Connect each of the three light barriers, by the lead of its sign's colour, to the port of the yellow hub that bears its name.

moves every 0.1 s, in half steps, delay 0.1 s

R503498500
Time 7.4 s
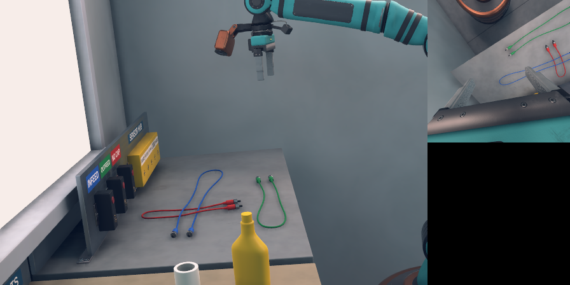C512 R534543680500600500466500406110

R498502493501498501500
R492508485500494503500
R478518465502484507500
R463532443503472511500
R445544421505462515500
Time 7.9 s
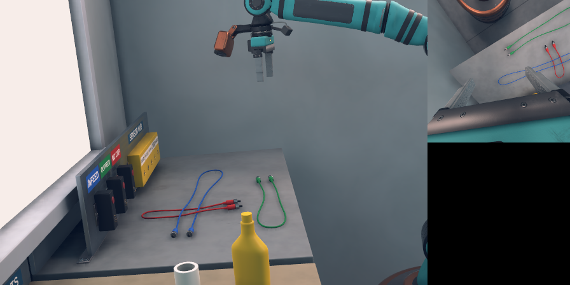C512 R533544678499600500468500405110

R436554404503456520500
R430560396502452521500
R429562392501450523500
R426564389499450524500
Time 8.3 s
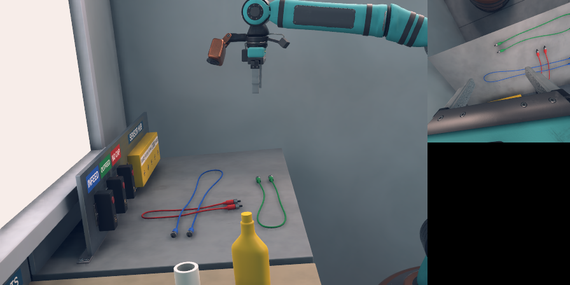C512 R523553663489599501492500400110

R426564389499450524460
R426564389496448524460
R427562390495448523460
R427564390492448523460
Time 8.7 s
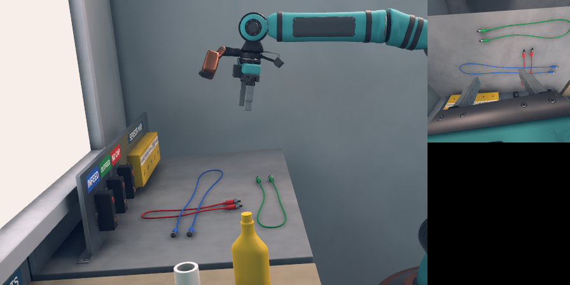C512 R513562649479598497515501401074

R427564390492450523469
R427564390491450521500
R426564392489450520500
R426564392486448520500
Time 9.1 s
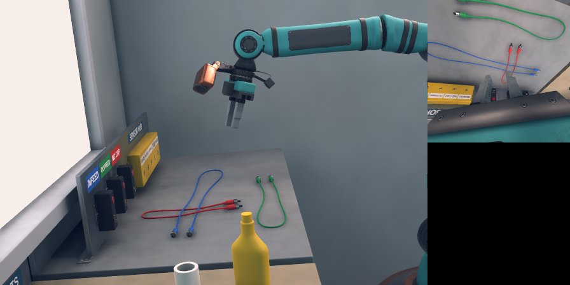C512 R500573630470594486544501410031

R426562392486448520500
R427564390485448519500
R429562392484448517500
R429564392482448516500
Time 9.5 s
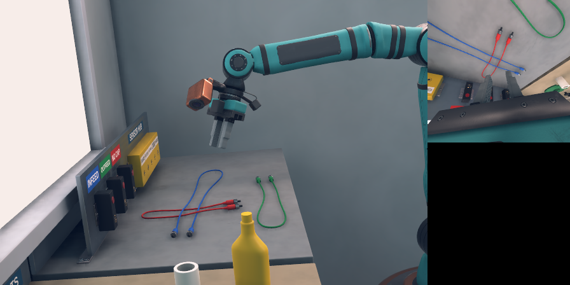C512 R490582615467590473564501423031

R428564393481448515500
R428564393481448515500
R429564392479448513500
R429564395478450512500
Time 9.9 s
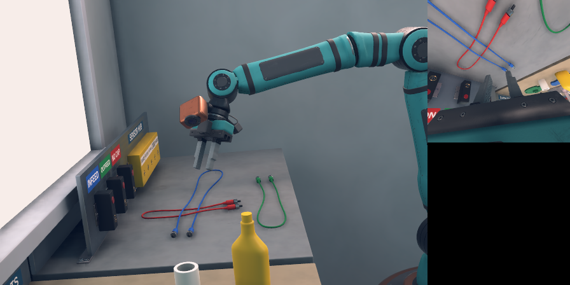C512 R480592598470585456582500443031

R429562395478450509500
R431560399479452508500
R436556404480454506500
R447546419482460505500
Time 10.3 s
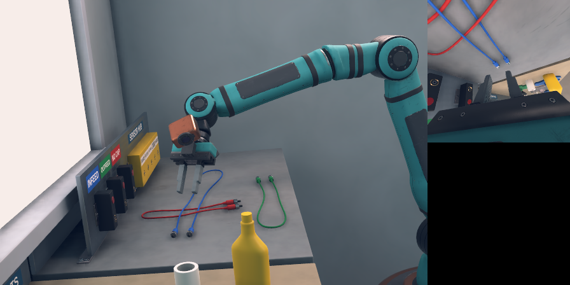C512 R469602582479578441594500467031

R460536438485468505500
R473524456489478503500
R484514474493486502500
R492506485
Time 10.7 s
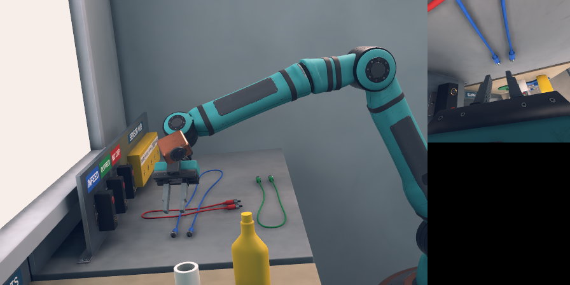C512 R461610570490572431599500486031

hold
hold
hold
hold
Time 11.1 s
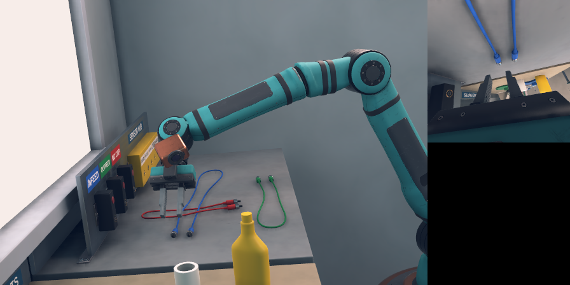C512 R460610569492571430599500489031

hold
hold
R503494503
R504492504
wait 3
R503498500
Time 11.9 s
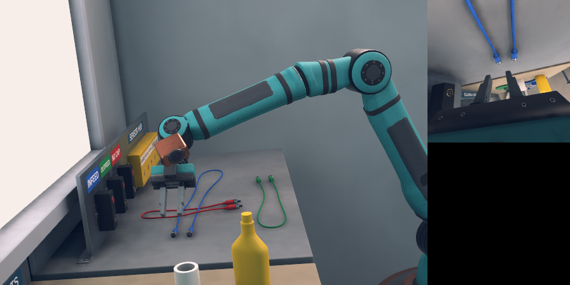C512 R460610569492571430599500489031

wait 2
R504506498496500502500
R507518498493500502500
R508536497490500502500
R510548495487498502500
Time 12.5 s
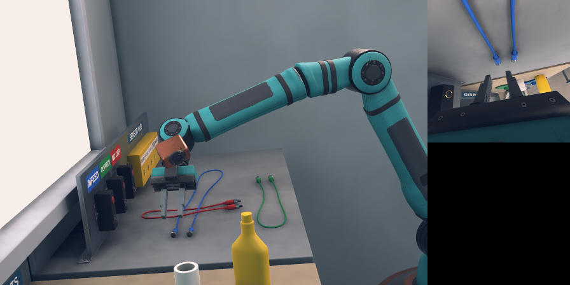C512 R461612569492570429599500489031

R507550496
R506542497
R503528500
R503516500
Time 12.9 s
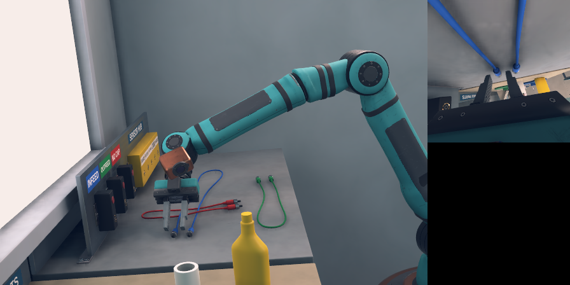C512 R462620568492566426599500489031

R501508501
hold
hold
R504498501500500500469
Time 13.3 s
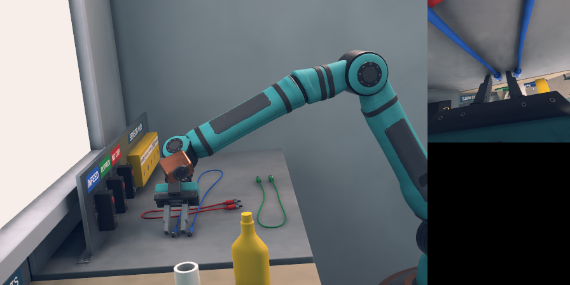C512 R461621568492566426599500489031

hold
hold
R501498501
hold
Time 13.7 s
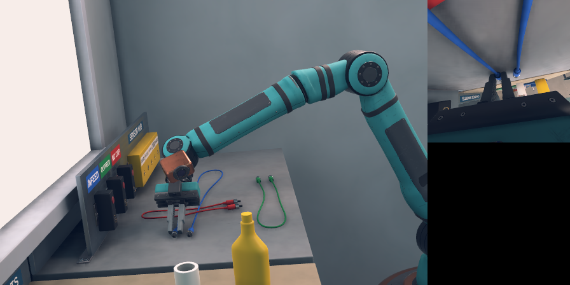C512 R462621568492566425599500489013

hold
R502486507500504500500
R500470514500508500500
R501440531500514500500
R501412551501522501500
R501402581501530501500
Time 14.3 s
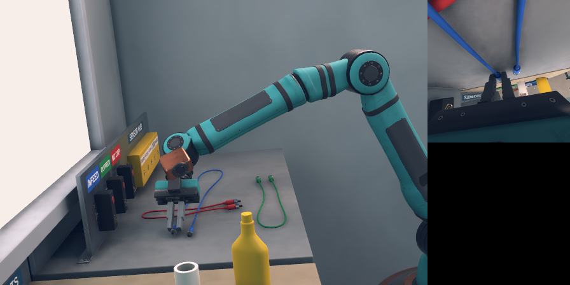C512 R461617570489566426599500485013

R500408608501536501500
R498434633501538501500
R497462649503540500500
R498482657503540500500
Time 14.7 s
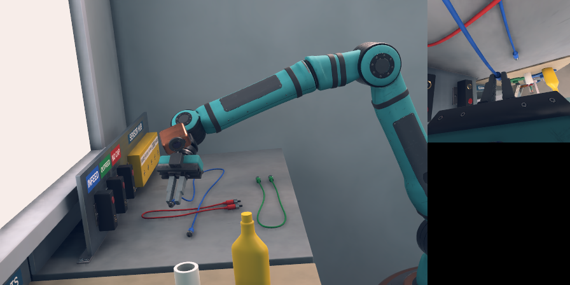C512 R461605583478567429595500470013

R496492661503540500500
R498496663503540500500
R498498666503538500500
R498496666501538499500
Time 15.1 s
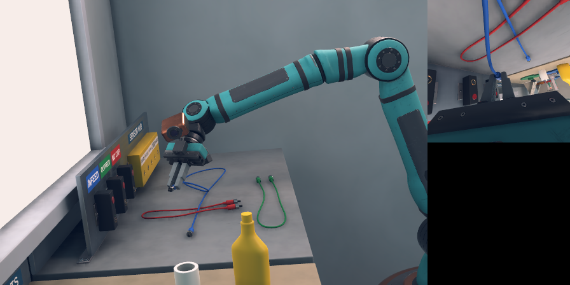C512 R460603607464567435587500451013

R498498666501538499500
R498496666501540499500
R499496664503540500500
R499496664503540500500
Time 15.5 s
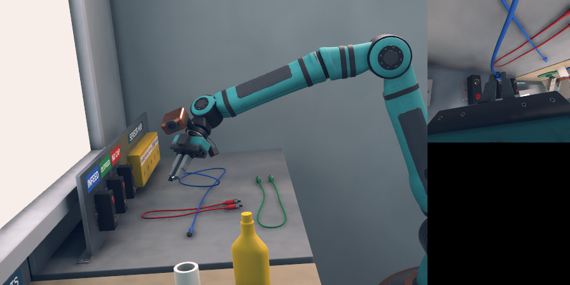C512 R459603632452568444576499435013

R499498664503540500500
R498498666501540499500
R498498666501540499500
R498498666503540497500
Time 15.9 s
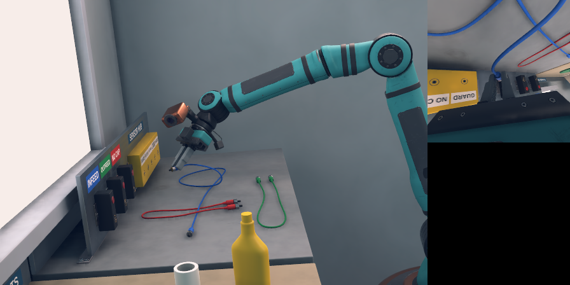C512 R458603657442568456561500421013

R499498664504540498500
R499498664504540498500
R499498664503538500500
R498498666501538499500
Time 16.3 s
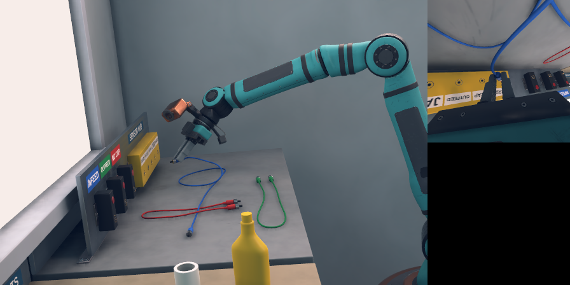C512 R457603682435570469543500410013

R496498664501540499500
R493500661501540499500
R492502654501540499500
R486510643501538499500
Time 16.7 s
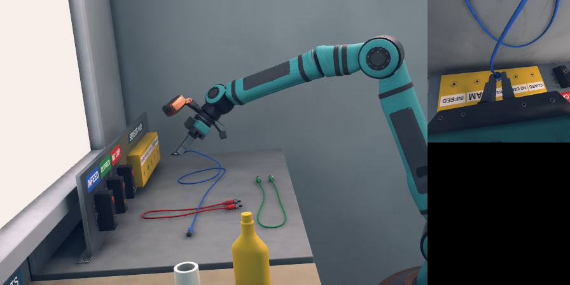C512 R456603707431570483524499403013

R478516628501536499500
R469522606503534500500
R464522587501530501500
R461516559
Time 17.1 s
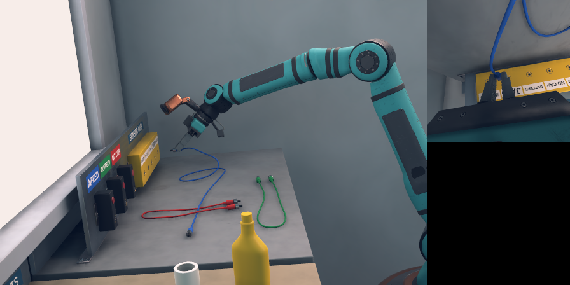C512 R453605728430571496505499400013

R460508537501512501500
R468504516
R478500506
hold
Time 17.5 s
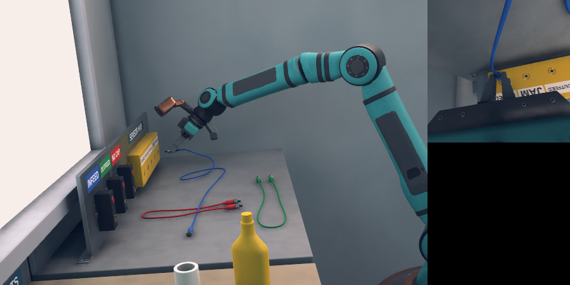C512 R447608736429571503496500400013

hold
R499498499
hold
hold
hold
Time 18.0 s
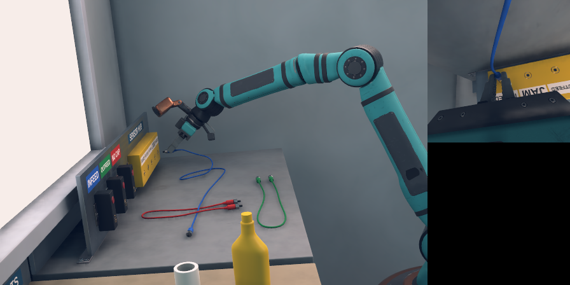C512 R445608736429570503496500400013

hold
R501496496
R500496494
hold
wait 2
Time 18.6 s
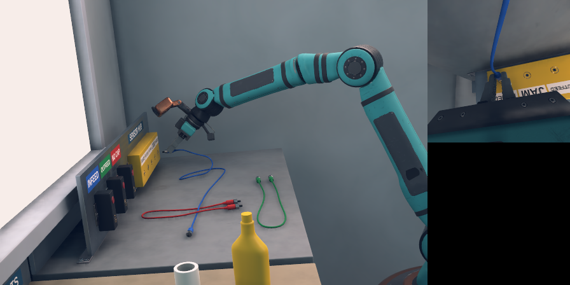C512 R445608736429570503496500400013

hold
R491496497500504500500
R481496496500506500500
R474496495500506500500
R473498497
R473496499
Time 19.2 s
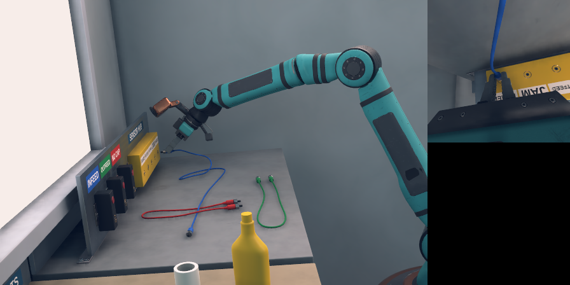C512 R443608735429571505493500400013

R473496499
R472498501
R470496499
R473498499
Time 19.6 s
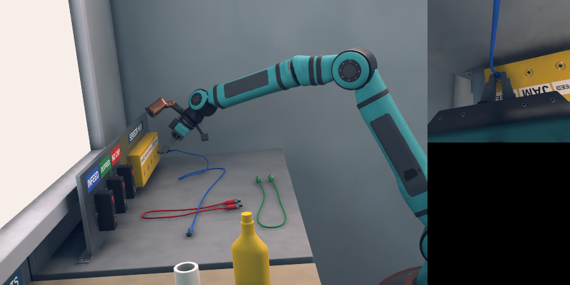C512 R440608735430571505493500400013

hold
hold
hold
R491496497
R500496497
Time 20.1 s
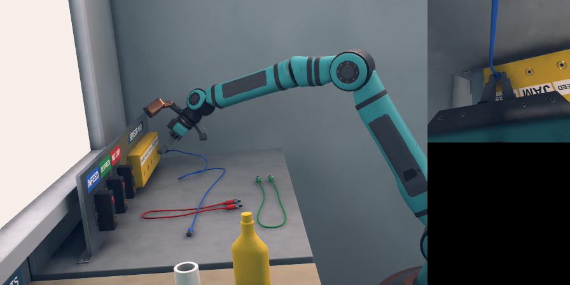C512 R439608736431572505493500400013

R503496497
R506496497
hold
R504496496
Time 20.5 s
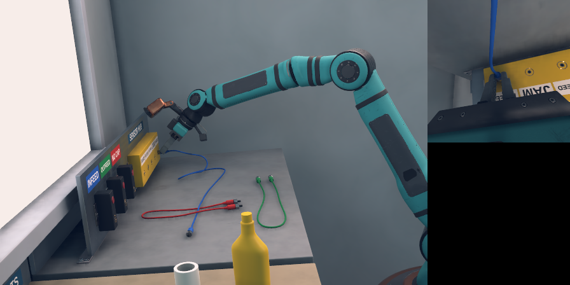C512 R439608735430571505493500400013

hold
R504496496500500500500
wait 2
R504496496500500500518
hold
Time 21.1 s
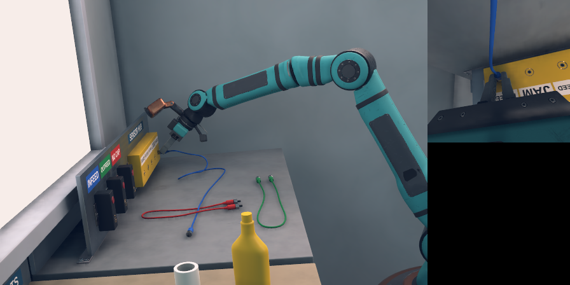C512 R439608735429570506492500400013

hold
hold
hold
hold
